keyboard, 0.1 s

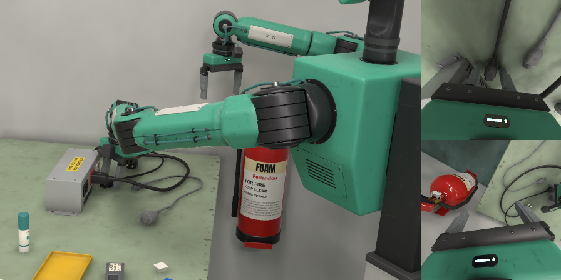R 66 547 2038, 0 100 0, -81 0 -59, 110. L -241 801 1909, -17 98 -10, 76 7 -65, 43. Camera 817, 2 32 95, 100 -7 0

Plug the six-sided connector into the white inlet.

L> x40
